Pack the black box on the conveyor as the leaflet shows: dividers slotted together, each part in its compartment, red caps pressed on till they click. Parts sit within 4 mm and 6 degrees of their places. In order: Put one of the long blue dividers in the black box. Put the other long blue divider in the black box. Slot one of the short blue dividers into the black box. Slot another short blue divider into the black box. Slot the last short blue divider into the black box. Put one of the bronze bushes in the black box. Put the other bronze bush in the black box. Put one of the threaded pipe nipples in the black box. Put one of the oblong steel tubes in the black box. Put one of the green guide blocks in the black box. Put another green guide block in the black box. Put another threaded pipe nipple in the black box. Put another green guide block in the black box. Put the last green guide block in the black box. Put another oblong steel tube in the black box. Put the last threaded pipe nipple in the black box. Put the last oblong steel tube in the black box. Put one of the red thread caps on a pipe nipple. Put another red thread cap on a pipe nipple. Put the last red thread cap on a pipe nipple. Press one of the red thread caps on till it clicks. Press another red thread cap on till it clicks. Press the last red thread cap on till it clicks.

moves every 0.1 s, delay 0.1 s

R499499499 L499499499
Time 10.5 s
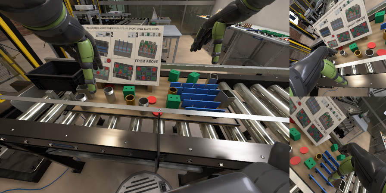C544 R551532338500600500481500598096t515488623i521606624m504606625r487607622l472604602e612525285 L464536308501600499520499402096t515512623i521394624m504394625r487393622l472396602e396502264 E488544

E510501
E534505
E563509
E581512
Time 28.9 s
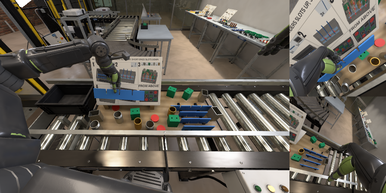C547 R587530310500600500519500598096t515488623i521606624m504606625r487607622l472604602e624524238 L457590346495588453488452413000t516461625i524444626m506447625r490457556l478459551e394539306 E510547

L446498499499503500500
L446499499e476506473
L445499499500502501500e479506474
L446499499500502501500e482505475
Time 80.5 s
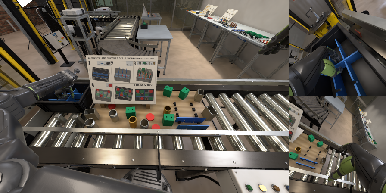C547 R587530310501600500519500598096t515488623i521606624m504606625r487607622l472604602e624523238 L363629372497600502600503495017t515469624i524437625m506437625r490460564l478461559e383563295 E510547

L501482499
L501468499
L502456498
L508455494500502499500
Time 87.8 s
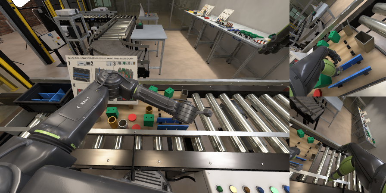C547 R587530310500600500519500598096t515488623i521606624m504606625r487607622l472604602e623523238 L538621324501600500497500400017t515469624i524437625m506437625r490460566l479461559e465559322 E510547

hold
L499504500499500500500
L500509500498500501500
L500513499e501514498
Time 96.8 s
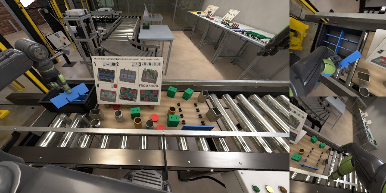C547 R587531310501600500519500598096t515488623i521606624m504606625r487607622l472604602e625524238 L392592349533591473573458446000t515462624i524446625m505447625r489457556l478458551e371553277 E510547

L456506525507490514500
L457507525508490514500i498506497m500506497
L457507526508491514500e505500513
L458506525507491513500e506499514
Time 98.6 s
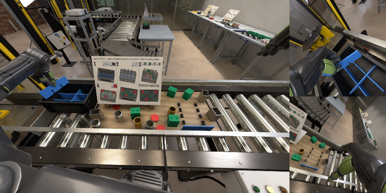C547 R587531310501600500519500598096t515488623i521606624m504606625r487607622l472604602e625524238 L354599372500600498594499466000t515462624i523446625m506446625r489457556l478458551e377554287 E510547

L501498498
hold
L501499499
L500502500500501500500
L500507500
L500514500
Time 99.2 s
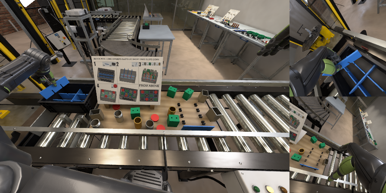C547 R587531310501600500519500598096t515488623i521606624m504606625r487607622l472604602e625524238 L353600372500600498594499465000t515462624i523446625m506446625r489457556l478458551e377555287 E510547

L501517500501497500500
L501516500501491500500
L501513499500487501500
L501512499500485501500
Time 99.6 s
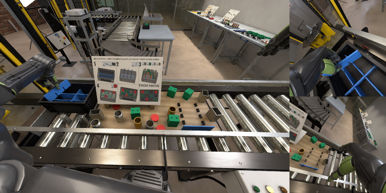C547 R587531310501600500519500598096t515488623i521606624m504606625r487607622l472604602e625524238 L353607373501600498596499471000t515462624i523446625m506446625r489457556l478458551e378557289 E510547

L501512499500486500500
L500511498500489500500
L501509498500493500500
L501506499
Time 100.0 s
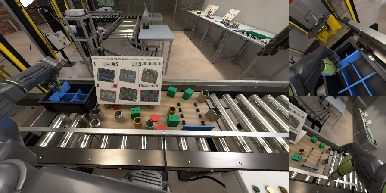C547 R587531310501600500519500598096t515488623i521606624m504606625r487607622l472604602e625524238 L353613372501600498600499491000t514462624i523446625m506446625r489457556l478458551e381559294 E510547

L500502499500499500500
hold
hold
hold
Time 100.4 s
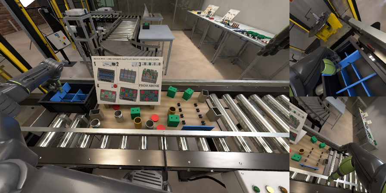C547 R587531310501600500519500598096t515488623i521606624m504606625r487607622l472604602e625524238 L353615372501600498600499493000t514462624i523446625m506446625r489457556l478458551e382560295 E510547

L501499499
L501501499501500500500
L501503499
L501506499501500500500
L501511499
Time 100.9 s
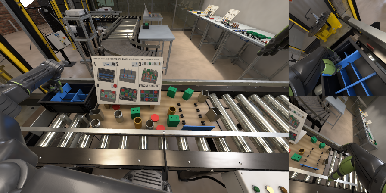C547 R587531310501600500519500598096t515488623i521606624m504606625r487607622l472604602e625524238 L353616372501600499600499493000t514462624i523446625m506446625r489457556l478458551e382560294 E510547

L501515499
L501519499
L501521499501500500500
L501519499
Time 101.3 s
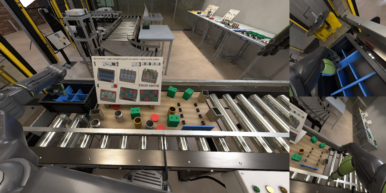C547 R587531310501600500519500598096t515488623i521606624m504606625r487607622l472604602e625524238 L354624372501600499600499493000t514462624i523446625m506446625r489457556l478458551e383563295 E510547

L501515500
L501509500e503501503
L501504499
hold
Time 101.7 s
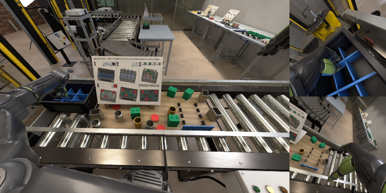C547 R587530310501600500519500598096t515488623i521606624m504606625r487607622l472604602e625524238 L353630373501600499600499493000t514462624i523446625m506446625r489457556l478458551e384565296 E510547

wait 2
Lt500494498i499503499m500504498
Lt500499500i500499500m500501500
Lt500502500i500498500m500498500
Lt500504500i500496500m500496500
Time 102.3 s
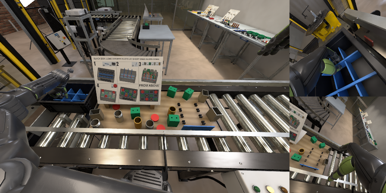C547 R587530310501600500519500598096t515488623i521606624m504606625r487607622l472604602e625524238 L353630373501600500600499493002t514462624i523445625m506446625r489457556l478458551e384564296 E510547

Lt500507500i500493500m500492500r500501502l500501501
Lm500492500r501503503l501503503
Lt501504500m500495500r500502506l500501504
Lr500501504l500501503
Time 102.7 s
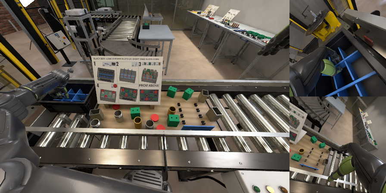C547 R587530310501600500519500598096t515488623i521606624m504606625r487607622l472604602e625524238 L354630373501600500600499493014t514468625i523439625m506439625r490459558l478459552e384564296 E510547

Lr500500503l501501506
Lr500500502
Lr500500502
Lr500500502
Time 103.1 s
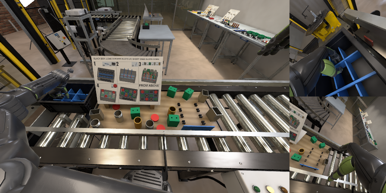C547 R587530310501600500519500598096t515488623i521606624m504606625r487607622l472604602e625524238 L353630373501600500600499493017t515469624i523437625m506437625r490460562l479461558e384564296 E510547

Lr500500502
L501495499r500500502
L501487499r500500502
L501474499
L501461498
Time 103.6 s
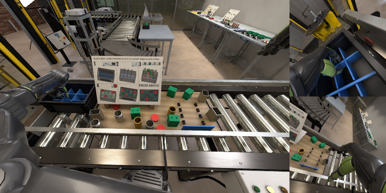C547 R587530310501600500519500598096t515488623i521606624m504606625r487607622l472604602e625524238 L354628373501600500600499493017t515469624i523437625m506437625r490460565l479461559e383564295 E510547

L505456497500501500500
L513459494499503499500
L525470490499505498500
L537482485498507496500
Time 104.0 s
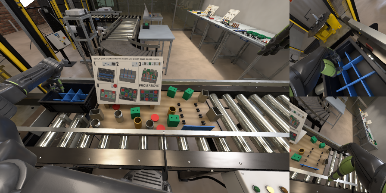C547 R587530310501600500519500598096t515488623i521606624m504606625r487607622l472604602e625524238 L356612372501600499600499491017t515469624i523437625m506437625r490460566l479461559e380558292 E510547

L546490482498509495500
L549494480498510494500e491494486
L550495480498510494500
L550495480497510494500
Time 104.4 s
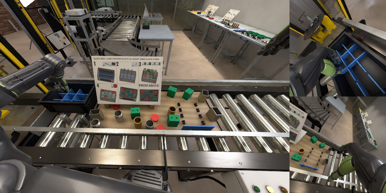C547 R587531310501600500519500598096t515488623i521606624m504606625r487607622l472604602e625524238 L374606365507600497597493479017t515469624i523437625m506437625r490460566l479461559e376556286 E510547

L551496480497510494500
L551496480497510494500
L551495480497510494500
L551495480498510494500
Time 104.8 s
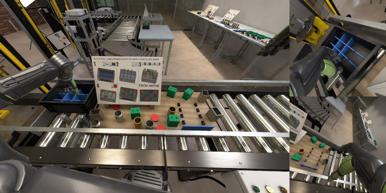C547 R587531310501600500519500598096t515488623i521606624m504606625r487607622l472604602e625524238 L395604356513599492592485465017t515469624i523437625m506437625r490460566l479461559e375556284 E510547

L551495480498510494500
L551496480497511494500e505497510
L552495481497511494500
L551495481497510494500
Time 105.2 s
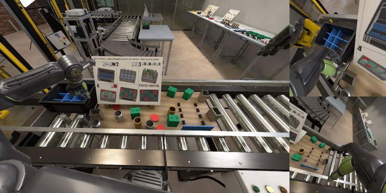C547 R587531310501600500519500598096t515488623i521606624m504606625r487607622l472604602e625524238 L416602347519597486585477452017t515469624i523437625m506437625r490460566l479461559e376556286 E510547

L550496480497510494500
L548495481498510494500
L540496484498508495500
L527497489499505497500
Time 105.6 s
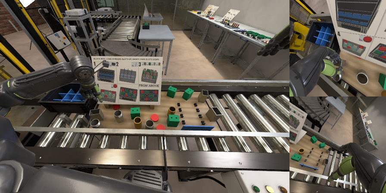C547 R587531310500600500519500598096t515488623i521606624m504606625r487607622l472604602e624524238 L435601340523595481576470442017t515469624i523437625m506437625r490460566l479461559e380556293 E510547

L516498493499503498500
hold
hold
L499499499
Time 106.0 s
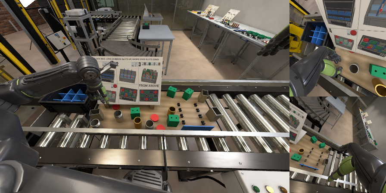C547 R587531310500600500519500598096t515488623i521606624m504606625r487607622l472604602e624524238 L445600336525594478570466437017t515469624i523437625m506437625r490460566l479461559e383556297 E510547

hold
hold
hold
L499499499
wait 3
B500498496
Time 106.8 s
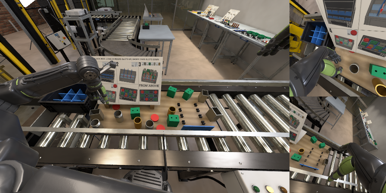C547 R587531310500600500519500598096t515488623i521606624m504606625r487607622l472604602e624524238 L445600336526594477570466438017t515469624i523437625m506437625r490460566l479461559e383556296 E510547

B502493482
B503487464
B504481448
B505476440
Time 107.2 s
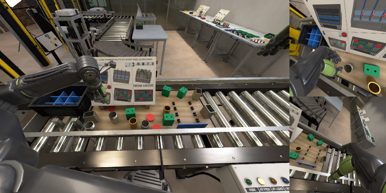C547 R588530310501600500519500598096t515488623i521606624m504606625r487607622l472604602e625524240 L446600336526594477570465438017t515469624i523437625m506437625r490460566l479461559e382556294 E510547

B505476439
B504479445
B503484457
B502490474
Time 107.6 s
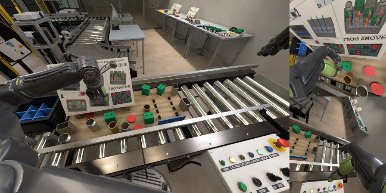C547 R587531310500600500519500598096t515488623i521606624m504606625r487607622l472604602e622524239 L445600335525594477570466438017t515469624i523437625m506437625r490460566l479461559e379556294 E510547

hold
hold
hold
hold
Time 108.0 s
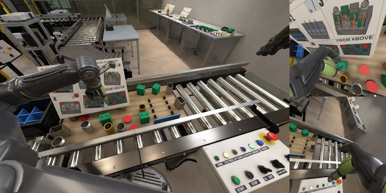C547 R587531310501600500519500598096t515488623i521606624m504606625r487607622l472604602e624524238 L445600336526594477570466438017t515469624i523437625m506437625r490460566l479461559e383556296 E510547

hold
L502499499
hold
hold
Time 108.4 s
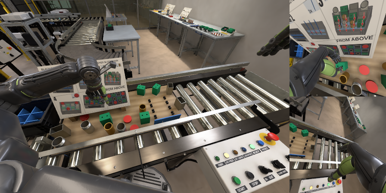C547 R587531310500600500519500598096t515488623i521606624m504606625r487607622l472604602e624524238 L445600336526594477570466438017t515469624i523437625m506437625r490460566l479461559e383556296 E510547

hold
hold
L507500498500501500500
L517501498501503500500
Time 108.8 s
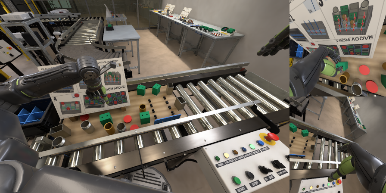C547 R587531310500600500519500598096t515488623i521606624m504606625r487607622l472604602e625524238 L445600336526594477570466438017t515469624i523437625m506437625r490460566l479461559e383556296 E510547

L531504497502506501500
L542506496502508501500e526499527
L549507495502510501500e534492531
L551506495503510501500e539487531
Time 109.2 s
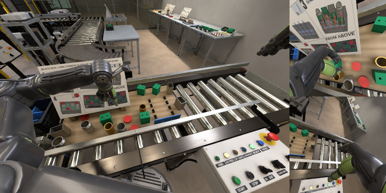C547 R587531310501600500519500598096t515488623i521606624m504606625r487607622l472604602e624524238 L457602335523595477565467432017t515469624i523437625m506437625r490460566l479461559e391557304 E510547

L551506494503510501500e543493529
L551506494503510501500e544493527
L550508495502510501500e547491523
L551507496503510501500e549494521
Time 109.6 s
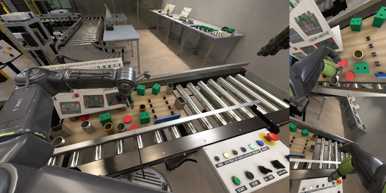C547 R587531310500600500519500598096t515488623i521606624m504606625r487607622l472604602e624524238 L481606332517596477553472420017t515469624i523437625m506437625r490460566l479461559e408553316 E510547

L551507495503510501500e550501516
L550506494503510501500e550503513
L550508494502509501500e550504509
L550506495503509500500e550502506
